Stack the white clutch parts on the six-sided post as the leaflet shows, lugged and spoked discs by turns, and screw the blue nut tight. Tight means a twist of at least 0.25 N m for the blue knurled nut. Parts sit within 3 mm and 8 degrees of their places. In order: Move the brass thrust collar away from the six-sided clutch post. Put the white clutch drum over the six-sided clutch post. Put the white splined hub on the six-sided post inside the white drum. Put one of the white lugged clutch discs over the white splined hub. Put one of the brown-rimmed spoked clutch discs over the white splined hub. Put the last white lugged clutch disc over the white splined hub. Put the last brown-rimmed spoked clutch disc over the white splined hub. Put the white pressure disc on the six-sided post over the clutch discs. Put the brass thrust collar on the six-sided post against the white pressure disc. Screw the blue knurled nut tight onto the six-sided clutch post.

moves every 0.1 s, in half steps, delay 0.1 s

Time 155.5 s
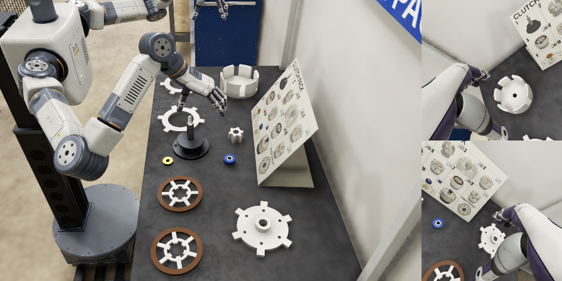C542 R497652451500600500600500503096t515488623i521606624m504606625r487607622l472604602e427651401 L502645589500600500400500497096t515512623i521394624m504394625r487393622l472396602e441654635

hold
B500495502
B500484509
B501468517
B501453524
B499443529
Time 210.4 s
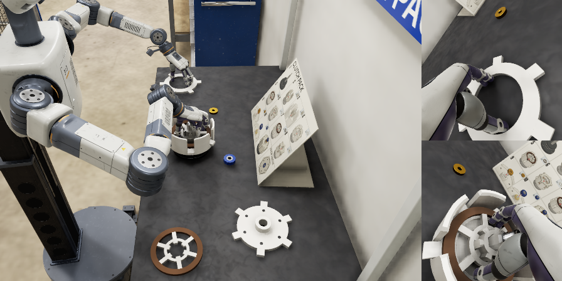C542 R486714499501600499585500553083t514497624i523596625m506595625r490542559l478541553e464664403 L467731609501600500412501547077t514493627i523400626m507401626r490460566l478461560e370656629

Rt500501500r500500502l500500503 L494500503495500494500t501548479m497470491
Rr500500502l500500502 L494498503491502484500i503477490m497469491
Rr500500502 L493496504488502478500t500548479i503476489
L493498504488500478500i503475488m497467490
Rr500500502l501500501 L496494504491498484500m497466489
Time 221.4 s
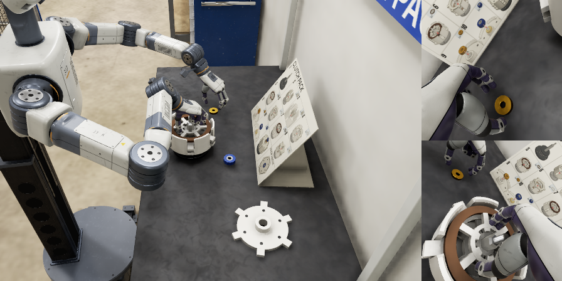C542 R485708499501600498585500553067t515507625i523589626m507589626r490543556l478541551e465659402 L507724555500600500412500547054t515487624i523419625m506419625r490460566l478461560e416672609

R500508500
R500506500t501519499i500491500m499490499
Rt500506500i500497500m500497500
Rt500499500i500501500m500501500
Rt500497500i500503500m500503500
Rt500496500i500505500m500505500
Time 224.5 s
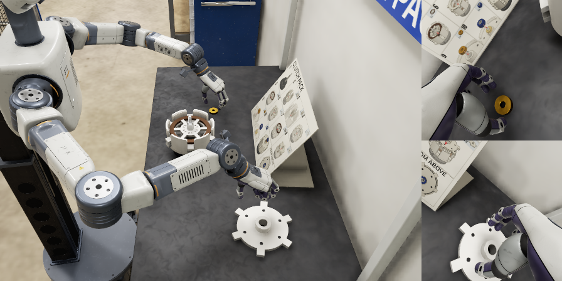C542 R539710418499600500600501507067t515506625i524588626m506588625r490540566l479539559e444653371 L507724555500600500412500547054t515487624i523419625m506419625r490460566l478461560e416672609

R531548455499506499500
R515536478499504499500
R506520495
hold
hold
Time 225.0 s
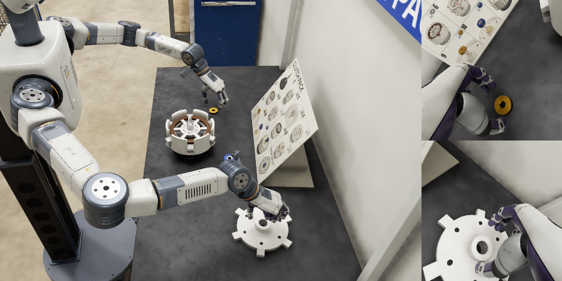C542 R545719409500600500600500503067t515506625i524588626m506588625r490540566l479539559e446657374 L507724555500600500412500547054t515487624i523419625m506419625r490460566l478461560e416672609

hold
R500514497
R500530494
R500538494
R501532499
R500522500
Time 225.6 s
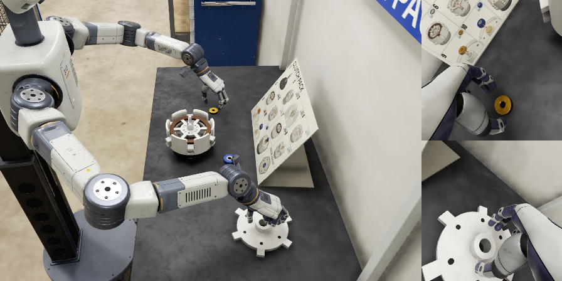C542 R545724408500600499600500503067t515506625i524588626m506588625r490540566l479539559e446659374 L507724555500600500412500547054t515487624i523419625m506419625r490460566l478461560e416672609

R500514500t500505500i500495500m500494500
R500508500t500511500i500489500m500488500
R500506500i500489500m500488500
Rt500510500i500489500m500495500
Rt500498500i500495500m500495500
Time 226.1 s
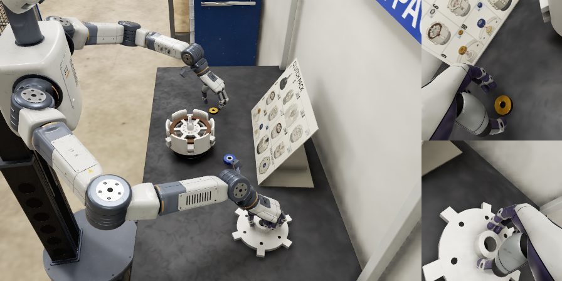C542 R545728409500600499600500503049t515514625i524579626m506577625r490540566l479539559e447660375 L507724555500600500412500547054t515487624i523419625m506419625r490460566l478461560e416672609

Rt500500499i500499500m500499500
R500498500t500508499i500498499m500495499r500500498l500500499
R499492501t501518497i499493498m500492497r500500497l500500497
R497480506t501522496i499491498m500490497l501500497
R488460522i499491498r500500497
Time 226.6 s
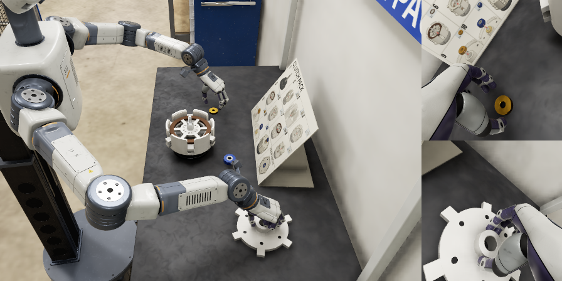C542 R545728408500600499600500503042t515517624i524574625m506574625r490540565l478540558e446660375 L507724555500600500412500547054t515487624i523419625m506419625r490460566l478461560e416672609

R473442541501498499500t501522495i499488498m500487496r500500497l501501498
R458428563501496499500t502521496l500500498
R447426579500494500500t502520496i499489498m499487497r500500497l500500498
R443426588500494500500t502520496i499490498m499489497r500500497l500500498
R441434590501494501500t501518497i499492499m500490498l500501498
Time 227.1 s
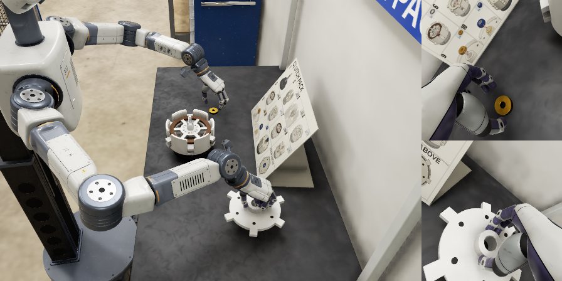C542 R537714420501600500600499505041t515517624i524573625m506573625r490540561l479540555e444656372 L507724555500600500412500547054t515487624i523419625m506419625r490460566l478461560e416672609

R440434591501492501500t501516498i499493499m500491498r500501497l500501498e511478506
R441438593500492503500t500514498m500492498l500501498e519480515
R438440595499492501500t500512498i499494499m500493498e523482519
R437444597500492500500t500511498i499495499m500494498r499501499l500501499e529486528
R437448597500492500500t500510498i499496499e531488531
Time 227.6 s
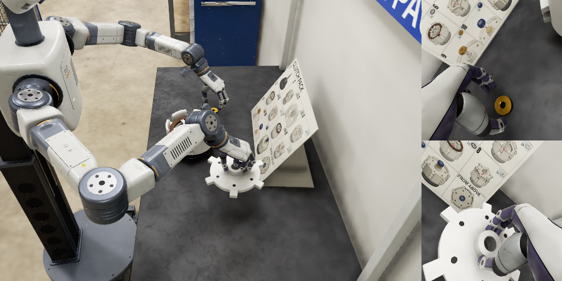C542 R522699443500600500599500511042t515517625i524573625m506573626r490541557l478541551e447651373 L507724555500600500412500547054t515487624i523419625m506419625r490460566l478461560e416672609

R437450597501492501500t500509498r499501499e538482541
R437450597501492501500t500510498r500502499e541484547
R437450597499492501500t500513498i499495499m500493498e545480554
R437454597499492501500t501516498i499494499m500492498
R435458601500492500500i499493499
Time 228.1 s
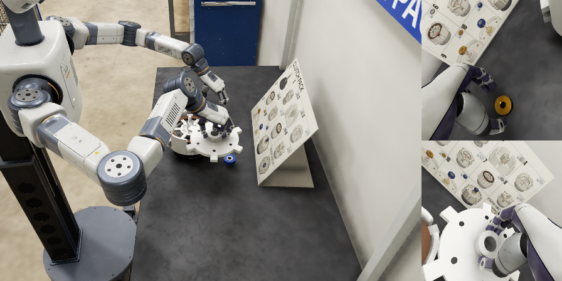C542 R506686468501600500598499518042t515516624i524573625m506573626r490543556l478542551e456647384 L507724555500600501412500547054t515487624i523419625m506419625r490460566l478461560e416672609

R435470604501494501500
R434488602501494501500
R441510590t500514498i499494499
R452528572500496500500t500513498
R470534544t500512498m500493497
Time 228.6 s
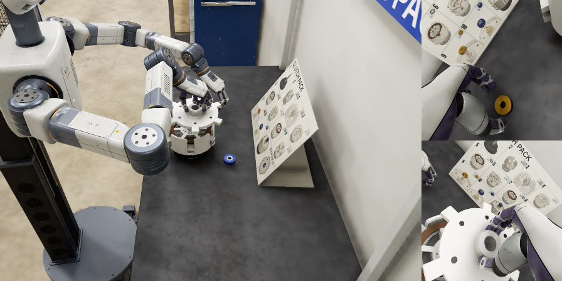C542 R490682493500600500597500523042t515517624i524573625m506573626r490543556l478542551e467645404 L507724555500600500412500547054t515487624i523419625m506419625r490460566l478461560e416673609

R486530521500498500500t500511498i500495499
R496516504m500493498
Rt500512498
Rt500514498i499494499m500493498
Rt500515498m500492498
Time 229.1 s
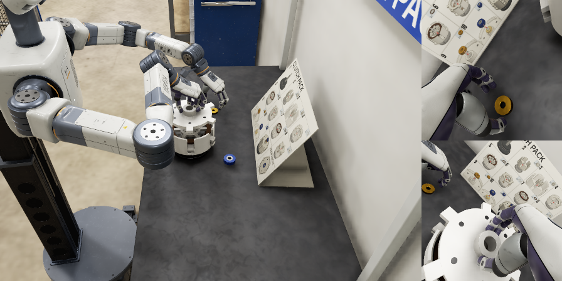C542 R486688499500600500597500524042t515516624i524573625m506573626r490543556l478542551e469648410 L507724555500600500412500547054t515487624i523419625m506419625r490460566l478461560e416673609

R500498500 L500502500
R500508500497500500500t501514498 L500512500
R500520500494498497500 L500524497
R499530501 L499528499
R499532501t501512498i499495499m500493497 L499526499
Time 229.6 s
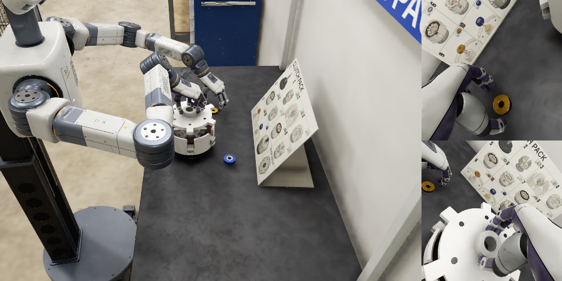C542 R486690499501600498597500525042t515517624i524573625m506573626r490543556l478542551e469648410 L507727555500600500412500547054t515487624i523419625m506419625r490460566l478461560e416674609

R499528501 L499520499
R500520500m500493498 L499514499t500494500i500506500m500505500
R500514500t500513498 L500506500t500488500i500512500m500511500
R499514499t500514498i499494499m500492498 L500504500t500488500i500512500m500512500
R499514499 Lt500498500i500501500m500501500
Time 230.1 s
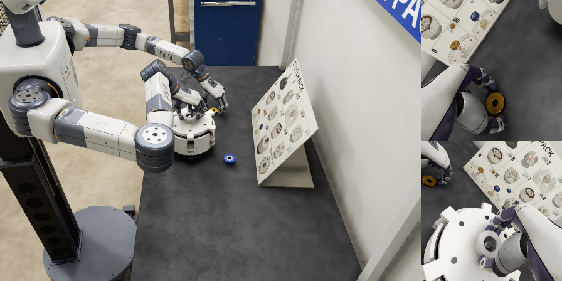C542 R486697499502600498597499525042t515516624i524573625m506573625r490543556l478542551e469652410 L507731555500600500412500547044t515483624i523425625m506424625r490460566l478461560e415676608

R500516500 Lt501492498i500502499m500502499r500500498l501500498
R500518500 L499500501t501483496i499506498m500505498r500500497l501500497
R500518500 Lt502478494i499511498m500511497
R500514500 L500494500i499511498r500500497l501500497
R500512500t500510498i500496499m500494498 L499486499i499512498m499511497r500500497
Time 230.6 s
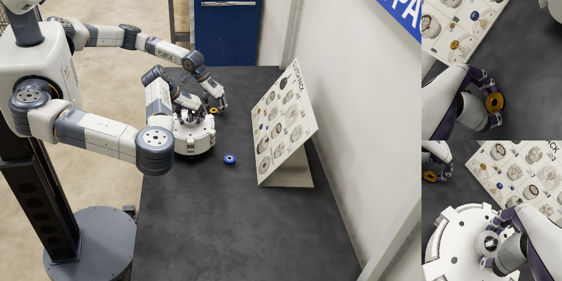C542 R486702499502600498597499525042t515516624i523573625m506573625r490543556l478542551e469654410 L507732555500600500412500547032t515475624i524429625m506428625r490460563l479461557e415676608

Rt500503500i500499500m500498500 L496472493t502480495l501500498
Rt500499500i500501500m500501500 L495462488r500500497l500500498
Rt500497500i500503500m500503500 L495462486m500510497l500500498
Rt500495500i500505500m500505500 L495474488
Rt500490500i500511500m500513499r500498504l501498502 L498486491r500499498l500499498
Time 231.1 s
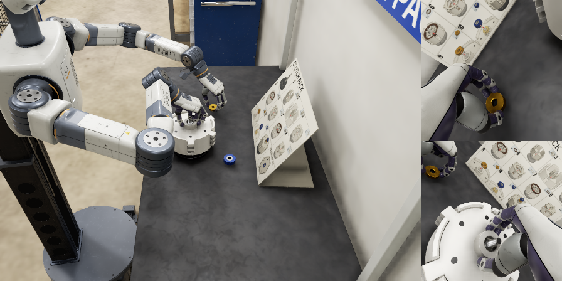C542 R486704499502600498597499525045t515514624i524575625m506575626r490543556l478542551e469655410 L506725553500600501412500547031t515475624i524430625m505429625r490460559l479461554e416674609

Rt500494500m500510500r500499503l500499503 Le501492501
Rt500498500i500506500m500506500r500498507l501498506
Rr500500504l500499504 Lr499499499l500499499
R499498499r500500504
R499490499r500500502l500500502
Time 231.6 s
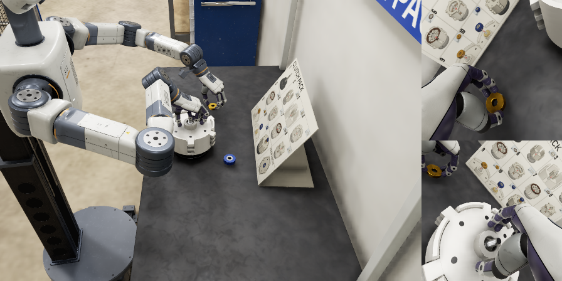C542 R486703499502600498597499525063t515508624i524585625m506586626r490541562l479540556e469655410 L506723552500600500412500547031t515475624i524430625m506429625r490459557l479460552e416672609

R500480500t500502500i500499500m500499500r500499503l501500503 L499498499r500499499l500499499
R503464497t500506500i500497500m500497499r500499501l501500501 L496488493
R507450490500498500500t500501500i500499500m500499500r500499502l500500502 L494472484
R524452467500492500500 L486448464
R541470441500486500500 L478430444
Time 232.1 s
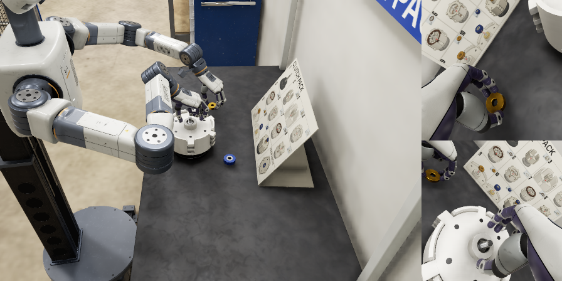C542 R487697498502600498597499526057t515512624i524583625m506584625r490540565l479539559e469651409 L505721551500600500412500547031t515475624i524430625m506429625r490458556l478458551e416672609

R557500420501482501500 L473416427
R564526411503478503500 L471412421
R566546412503476503500 L469412420
R565552418503476500500 L468416418e542466475
R558550427503480500500 L465422415
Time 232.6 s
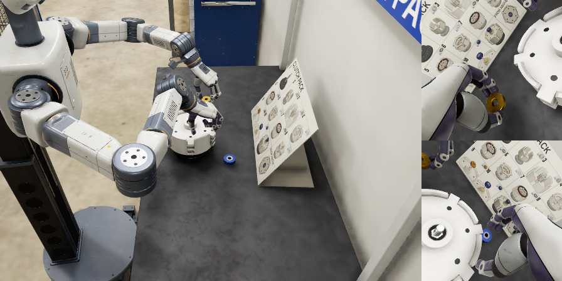C542 R500698480500600499591500541060t515510624i524584625m506585626r490540566l478539560e459651388 L499701533500600501412500547031t515475624i524430625m506429625r490458556l478458551e423667606

R549538438503484500500 L465432409
R536526453500490500500 L461446399
R522514471 L461466399
R512508486500498500500 L463494407
L472520425
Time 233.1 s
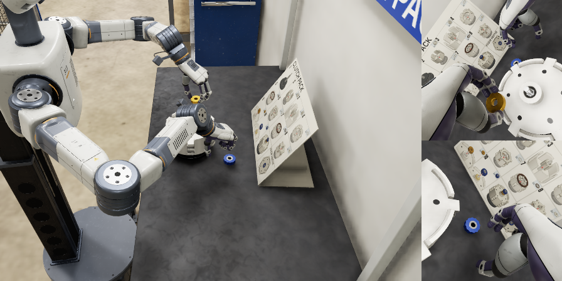C542 R511707466500600500585500552060t515510624i524584625m506585626r490540566l478539560e452653379 L489686510500600500412500547031t515475624i524430625m506429625r490458556l478458551e435660595

R500500500 L482532454
R499498501 L492530480
L499518496
hold
L500500500
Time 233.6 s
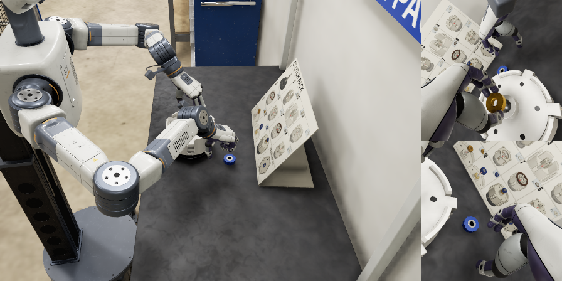C542 R512707465500600500585500553060t515510624i524584625m506585626r490540566l478539560e452653379 L485691499500600501412500547031t515475624i524430625m506429625r490458556l478458551e439664587

hold
hold
L500504500e500496503
L500508500
L500510500
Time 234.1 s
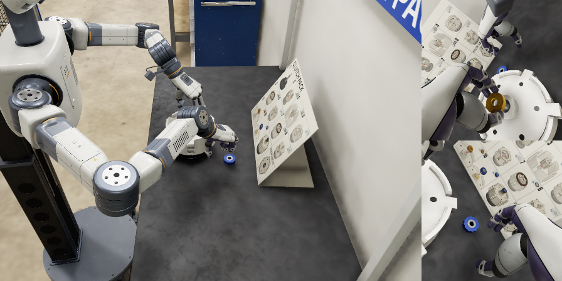C542 R512707465500600500585500553060t515510624i524584625m506585626r490540566l478539560e452653379 L485692499500600500412500547031t515475624i524430625m506429625r490458556l478458551e439664588

L500510500
L500510500
L500512500
L500516500
L500520500
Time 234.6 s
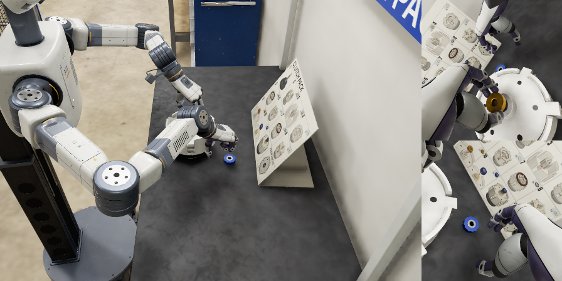C542 R512707465500600500585500553060t515510624i524584625m506585626r490540566l478539560e452653379 L485695499500600500412500547031t515475624i524430625m506429625r490458556l478458551e439665588

L500520500
L500516500t501485496i498508498m501507498r500499500
Lt500495499i499503499m500502499
Lt500501500i500499500m500499500r500501500
Lt500503500i501497500m499497500r500501500
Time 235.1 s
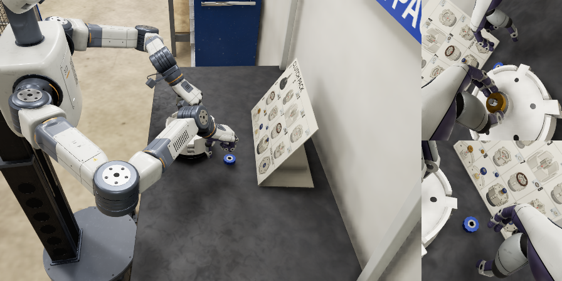C542 R512707465500600500585500553060t515510624i524584625m506585626r490540566l478539560e452653379 L485699499500600501412500547032t515476624i524430625m506429625r490457556l478458551e438667588

Lt500504500i500495500m500495500
Lt500510500i500490500m500490500r500500503l500502504
Li500492500m501493500r500501504l500501503
Lt500506500i500496500m500497500r500501508l501502506
L500498500l501500503
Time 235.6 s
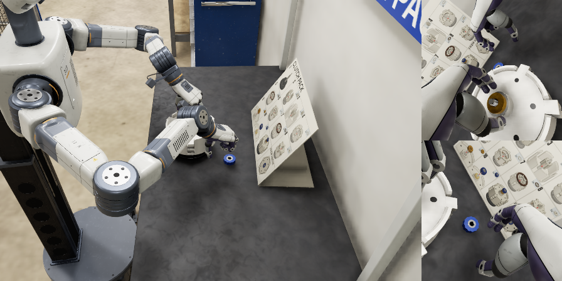C542 R512707465500600500585500553060t515510624i524584625m506585626r490540566l478539560e452653379 L485698499500600500412500547052t515486624i524420625m506419625r490459559l478459554e438667588

L500492500l500500503
R500498500 L500482503t500505500i500495500m500495500r500500502l500500502
R503490503 L498462510t500517500i500483500m500483500
R505482509 L496446525t500520500i499481500m500479500r500500501
R516488526 L492442559t500516499i499487500l500500501
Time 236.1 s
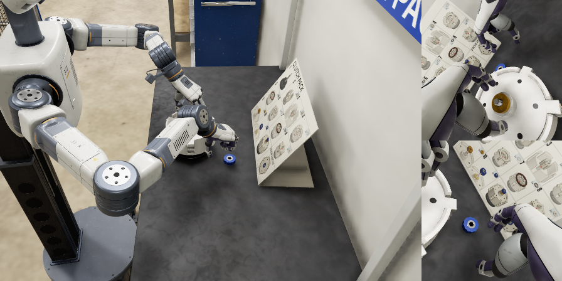C542 R512706465500600500585500553060t515510624i524584625m506585626r490540566l478539560e452653379 L485693500500600500412500547073t515497625i524409626m506409625r490460565l478460558e438665588

R525506542 L488454593t500508499i500494500
R531530551 L487472616i500497500e433478589
R531550548 L487490621l501501501
R530564541 L485502620
R526564534 L486506617
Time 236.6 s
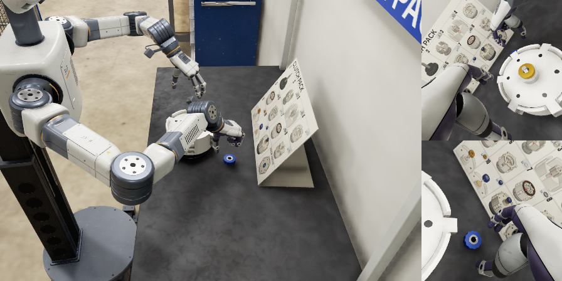C542 R518712476499600500585501553060t515510624i524584625m506585626r490540566l478539560e458655388 L482685525500600500412500547096t515509624i524398625m506398625r490460566l479461559e426659606

R516554520 L487504607
R507534510 L491502593
R500518503 L492498565
L496498539
L499498517
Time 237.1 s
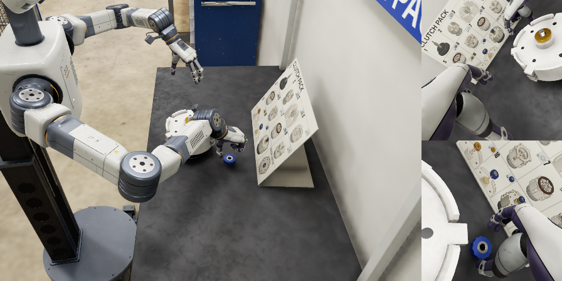C542 R521721480500600500585500553060t515510624i524584625m506585626r490540566l478539560e461661394 L479686548500600500412500547096t515509624i524398625m506398625r490460566l479461560e406658620

hold
hold
hold
R500512497
R499526496
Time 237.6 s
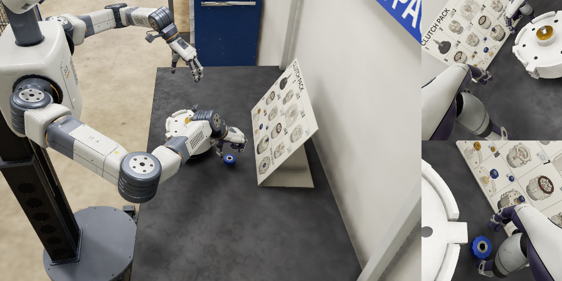C542 R521722480500600500585500553060t515510624i524584625m506585626r490540566l478539560e461661394 L479685549500600500412500547096t515509624i524398625m506398625r490460566l479461560e404658621

R499534496
R500530500 L500500500
R500522500
R500514500t500506500i500494500m500494500
R500508500t500512500i500488500m500488500
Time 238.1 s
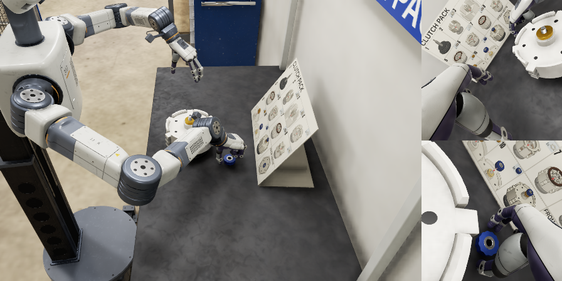C542 R521729479500600500585500553059t515510624i524584625m506585626r490540566l478539560e460664395 L479685549500600500412500547096t515509624i524398625m506398625r490460566l479461560e404658621

Ri500488500m500488500
R500502500t500501500i500499500m500499500
Rt501507499i499498500m500497499r500500498l501500498
Rt501516496i499494498m500493497r500500497
Rt502523494i499488497m500488496r500500497l501500497
R500492500r500500497
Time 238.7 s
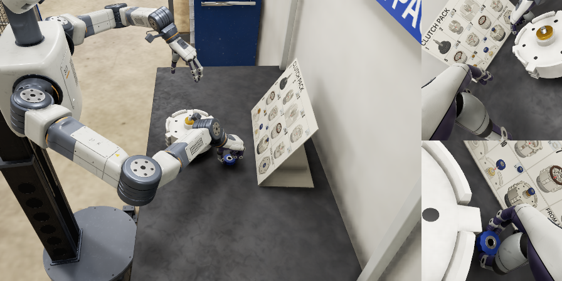C542 R521730479500600500585500553037t516522624i523574625m506574625r490540564l479539558e460664395 L479685549500600500412500547096t515509624i524398625m506398625r490460566l479461560e404658621

R500478500t501520495i499488498m500488497r500500497l501500497
R494452503500498500500r500500497
R488426505500494500500r500500497l500500498
R478402509500490500500t501521495r500500497l500500498
R471388513500488500500
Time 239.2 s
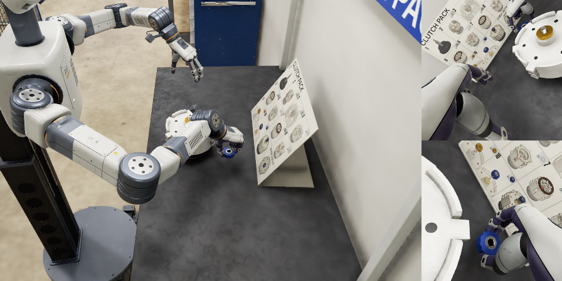C542 R520718480500600500584500555036t515522624i524572625m506573625r490540560l479540555e460660393 L479685549500600500412500547096t515509624i524398625m506398625r490460566l479461560e404658621

R461384520500486500500t501520495i499490498m500489497r500501498l500501498
R452388525500486500500
R438402536500484500500t502519495i499491498m499490497l500501498
R425414542499484501500t502518496m499490497r499501499
R413434550499484501500l500501499
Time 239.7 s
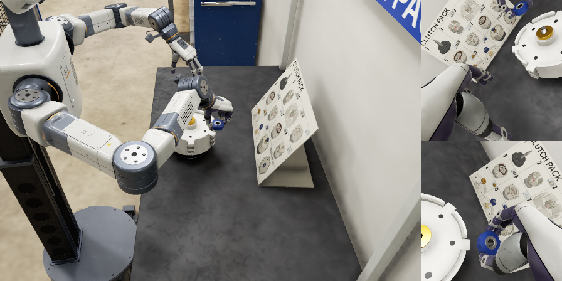C542 R507691486501600500576499565036t515522624i524572625m506573625r491541557l479541552e461649391 L479685549500600500412500547096t515509624i524398625m506398625r490460566l479461560e404658621

R406454554499486501500r499501499
R412488552501488501500
R428516542501492501500
R455534525r500502499
R480530511500498500500
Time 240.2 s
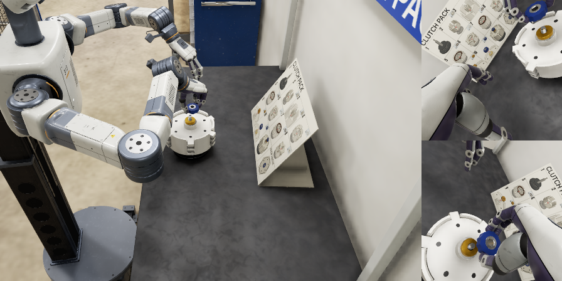C542 R486686498500600500569500572036t515521624i524572625m506573625r490542556l478542551e464645396 L479685549500600500412500547096t515509624i524398625m506398625r490460566l479461560e404658621

R496518501500498500500
hold
R500500500
hold
hold
R500506500
